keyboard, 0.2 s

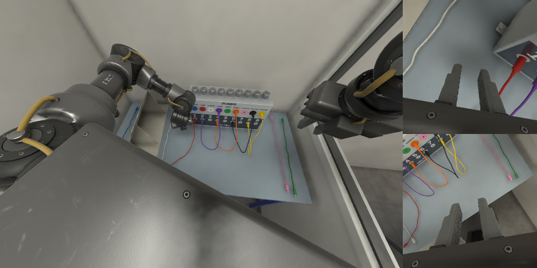R 255 256 179, 16 94 30, 88 0 -47, 25. L -112 648 467, -11 88 46, 96 -3 28, 25. Base. Head 28 58. Camera 1608, 0 85 53, 100 0 0

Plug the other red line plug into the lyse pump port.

L> a31 f13 s27 k2 q13 l1
